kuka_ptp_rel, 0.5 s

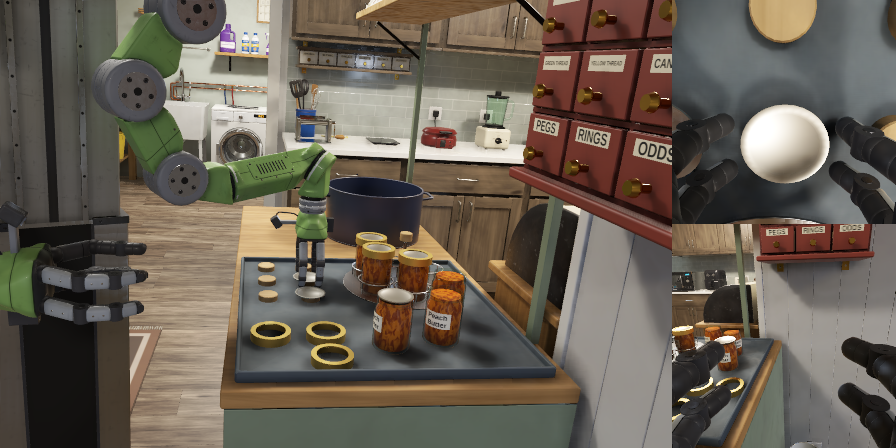R joints 6 -48 78 48 122 -93 15, 443 33 230, 32 95 0, 95 -32 0, 81, tips 18 -49 147, 18 48 146, -18 48 146, -18 -49 147. L joints 91 -35 51 83 138 122 20, 75 513 30, 0 0 -100, -90 44 0, 70, tips 18 43 147, 18 -43 147, -18 -42 146, -18 43 147. Torso joints 818. Base. Camera 1091 -131 485, -79 55 -27, 56 83 7

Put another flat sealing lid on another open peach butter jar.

R: PTP_REL {A1 0.05, A2 0.01, A3 -0.01, A4 -0.01, A5 0.03, A6 -0.06, A7 0.02}
R: GRIP(81.2)
L: PTP_REL {A1 0.27, A2 -0.41, A3 -0.09, A4 0.49, A5 0.45, A6 -0.35, A7 -0.05}
L: GRIP(53.2)
L: SET_thumb({thumb_x 0.0, thumb_y -11.2, thumb_z 0.0})
L: SET_index({index_x 0.0, index_y 11.1, index_z 0.0})
L: SET_middle({middle_x 0.0, middle_y 11.4, middle_z 1.0})
L: SET_ring({ring_x 0.0, ring_y -10.5, ring_z 0.0})
